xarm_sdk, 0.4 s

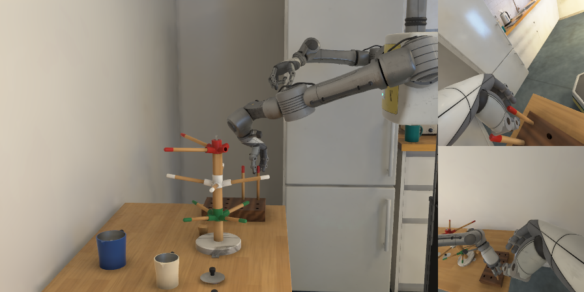R 465 -401 488, 5 64 -77, 100 -9 -1, 30, tips 15 28 134, 25 73 136, 7 74 135, -11 43 72. L 559 -245 171, 0 0 -100, 50 86 0, 30, tips 15 -27 134, 26 -74 136, 7 -73 136, -11 -43 71. Base. Camera 509 1682 647, 10 -98 -19, -99 -10 -2
right.set_servo_cartesian([465.2, -400.6, 488.0, -179.6, -40.0, 84.8])
right.set_gripper_position(245)
right.move_thumb(14.8, 27.7, 133.9)
right.move_index(25.5, 73.5, 135.5)
right.move_middle(7.3, 74.1, 135.3)
right.move_ring(-10.6, 43.0, 71.6)
left.set_servo_cartesian([559.1, -245.2, 171.0, -179.8, -0.1, 149.8])
left.set_gripper_position(244)
left.move_thumb(14.8, -27.5, 133.9)
left.move_index(25.8, -73.5, 135.6)
left.move_middle(6.9, -73.2, 135.5)
left.move_ring(-11.0, -43.3, 71.3)
base.move(0.0, 0.0, 0.0)

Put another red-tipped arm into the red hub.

right.set_servo_cartesian([465.0, -400.6, 488.0, -179.6, -40.0, 84.8])
left.set_servo_cartesian([559.4, -245.6, 145.8, -179.9, -0.1, 149.8])
left.set_gripper_position(243)
left.move_thumb(14.4, -27.0, 134.7)
left.move_index(25.7, -74.3, 135.1)
left.move_middle(7.0, -73.2, 135.6)
left.move_ring(-11.0, -42.9, 70.5)
